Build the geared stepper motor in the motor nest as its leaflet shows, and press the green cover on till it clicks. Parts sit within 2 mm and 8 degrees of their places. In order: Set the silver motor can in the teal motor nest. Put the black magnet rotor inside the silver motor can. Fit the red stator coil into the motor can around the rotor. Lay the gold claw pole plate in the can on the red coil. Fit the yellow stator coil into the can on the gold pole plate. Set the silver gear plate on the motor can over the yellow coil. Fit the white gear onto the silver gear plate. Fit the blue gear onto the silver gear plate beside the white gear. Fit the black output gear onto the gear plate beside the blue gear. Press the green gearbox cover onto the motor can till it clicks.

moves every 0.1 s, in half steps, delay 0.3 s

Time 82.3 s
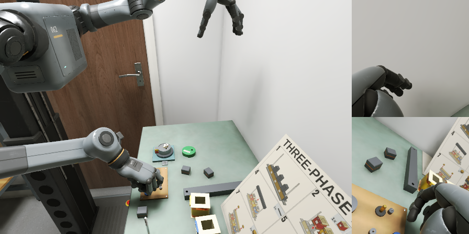C529 R468627355500600500598500480011t517527608i526566609m506544574r487540566e377548309 L532517407500600500400500492096t517513622i529394623m506393625r482393621e463494480

R501514502
R501530504
R501534504
R500528500
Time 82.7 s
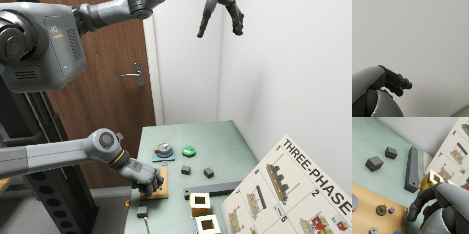C529 R468629355500600500598500480011t517527608i526566609m506544574r487540566e377549309 L531517407500600500400500492096t517513622i529394623m506393625r482393621e463494480

R500516500
hold
hold
hold
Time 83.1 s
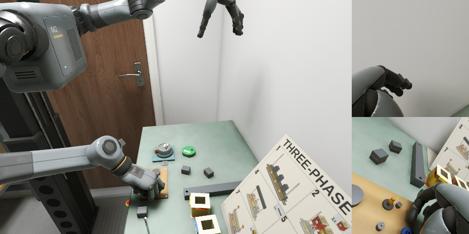C529 R468635356500600500598500480011t517527608i526566609m506544574r487540566e377552311 L532517407500600500400500492096t517513622i529394623m506393625r482393621e463494480

R500480500
R500462500
R499460498e504476482
R499466498
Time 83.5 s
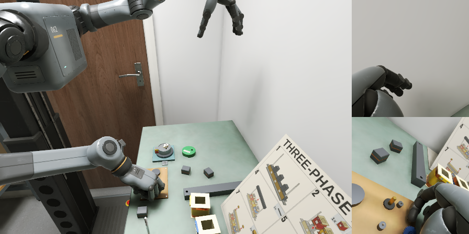C529 R468633356500600500598500480011t517527608i526566609m506544574r487540566e377552311 L532517407500600500400500492096t517513622i529394623m506393625r482393621e463494480

R500480500
hold
hold
hold
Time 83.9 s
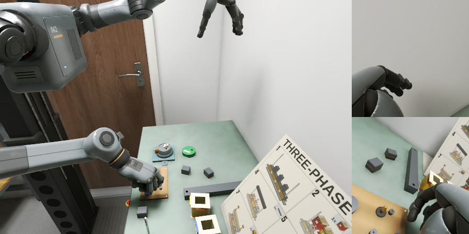C529 R468626355500600500598500480011t517527608i526566609m506544574r487540566e377548308 L531517407500600500400500492096t517513622i529394623m506393625r482393621e463494480

R500498500500496500500
R500496500500494500500
R500504500
R500512500500498500500
R501510502
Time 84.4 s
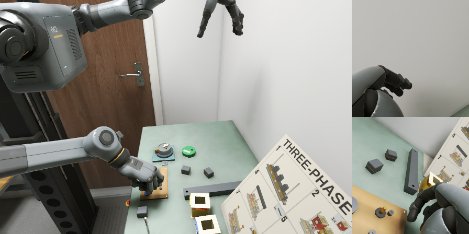C529 R469626355500600500598500482011t517527608i526566609m506544574r487540566e378547307 L532517407500600500400500492096t517513622i529394623m506393625r482393621e463494480

hold
hold
hold
R498516501
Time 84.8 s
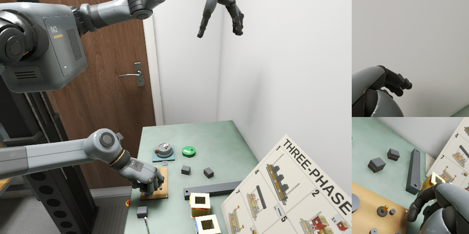C529 R469628356500600500599500483011t517527608i526566609m506544574r487540566e378548308 L532517407500600500400500492096t517513622i529394623m506393625r482393621e463494480

R498532501
R500534500
R500526500
R500516500
hold
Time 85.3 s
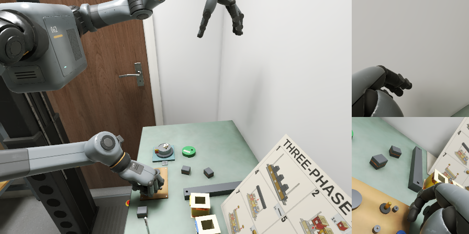C529 R468633356500600500599500483011t517527608i526566609m506544574r487540566e377550310 L532517407500600500400500492096t517513622i529394623m506393625r482393621e463494480

hold
hold
hold
R500500500500504500500
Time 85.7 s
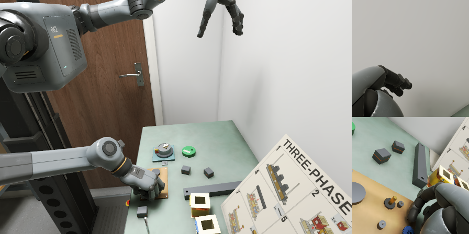C529 R468635356500600500599500483011t517527608i526566609m506544574r487540566e377552311 L531517407500600500400500492096t517513622i529394623m506393625r482393621e463494480

R500500500500508500500
R499500498501508497500
R499500498501506497500t500500499
R499500498500504500500
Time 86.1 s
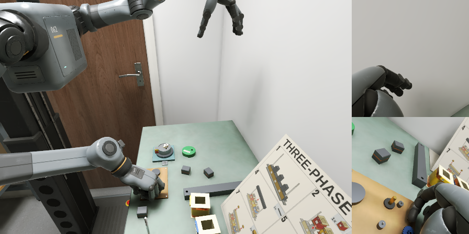C529 R468635356500600500598500481011t517527608i526566609m506544574r487540566e377552311 L532517407500600500400500492096t517513622i529394623m506393625r482393621e463494480

hold
hold
Rt500502501i500497500
Rt500504501i500495500
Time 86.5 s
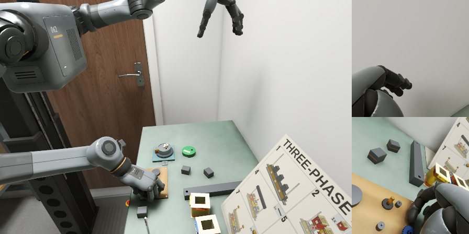C529 R468635355500600501597500477011t518527607i526566609m506544574r487540566e376553312 L532517407500600500400500492096t517513622i529394623m506393625r482393621e463494480

Rt500500501i500495500
Rt500499500i500495500
Ri499495500
Ri500495500
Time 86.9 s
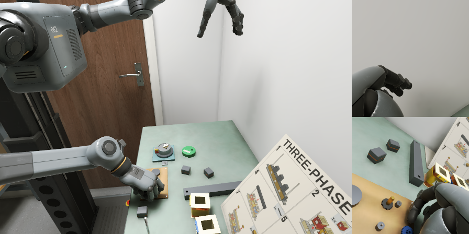C529 R468635355500600501597500477008t517528608i525562609m506544574r487540566e376553312 L531517407500600500400500492096t517513622i529394623m506393625r482393621e463494480

Ri499494500
Ri499494500
Rt500502500i500499499
Rt501504498i500498497m500500498r500500498
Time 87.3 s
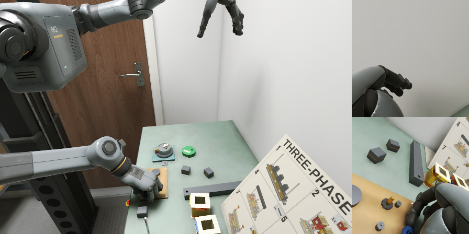C529 R468635355500600501597500477007t517527608i525556609m506544574r487540566e376553312 L532517407500600500400500492096t517513622i529394623m506393625r482393621e463494480

R498498501t500503499i500499498m500500497r500500497
R499476503m500500497
R501454508m500500497r500500497e506482485
R510444535500502500500m500500497r500501498e519496493
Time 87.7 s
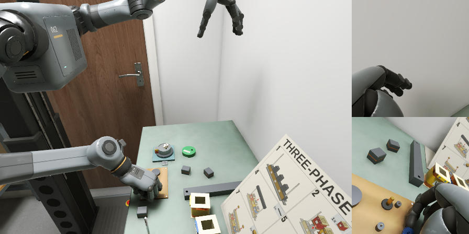C529 R468635355500600501597500477004t517528608i525554608m506544573r487540565e376553312 L532517407500600500400500492096t517513622i529394623m506393625r482393621e463494480

R520444563
R525456584
R527474596499502503500
R531484601r500500499e560568557
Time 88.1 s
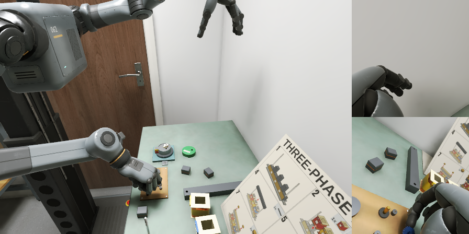C529 R470625360501600501597499476004t517528608i525555609m506544570r487541562e379553312 L531517407500600500400500492096t517513622i529394623m506393625r482393621e463493480

R532490603t501502498m500500499e565562564
R529494602501502502500i500498499e560554570
R529496602t501503498m500500498r500500498e559546577
R527498596t501504499i500496499m500500498r500501498e553538575
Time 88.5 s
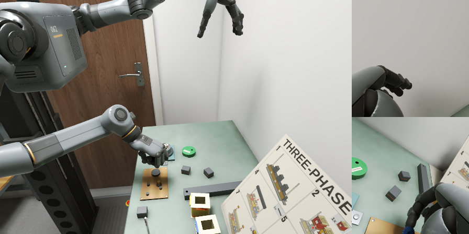C529 R476620382500600500597500475004t517529608i525555609m506544569r487541561e392567324 L532517407500600500400500492096t517513622i529394623m506393625r482393621e463494480

R525502584t500503500i500497499r500501498e547528568
R517514555502502499500t500501501i500500501m500500508r500499507e530516545
R506514523t500505501i500499501
hold
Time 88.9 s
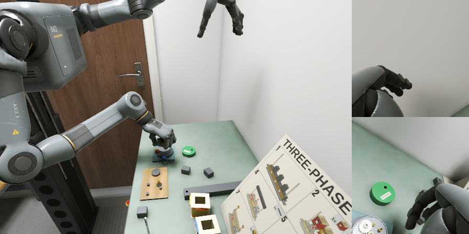C529 R482619403499600500597501474000t518532606i524552608m506544567r487542559e404576341 L532517407500600500400500492096t517513622i529394623m506393625r482393621e463494480

Rt500505501
Rt499505500
Rt499505500
Rt500502500
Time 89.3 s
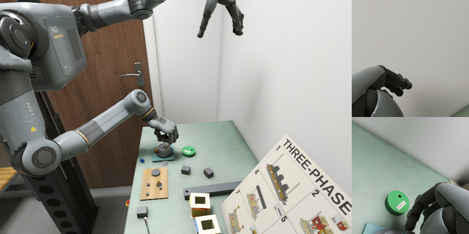C529 R484621408499600501596501473000t518536607i524550608m506544575r487541566e405577343 L532517407500600500400500492096t517513622i529394623m506393625r482393621e463494480

Rt501502499i500497499m500500499r500500499
R500492500t501501499i500498499m500500498
R502474499t500497499i500504500m500500499
R511458494t500491501i501511500m500500501r500500501
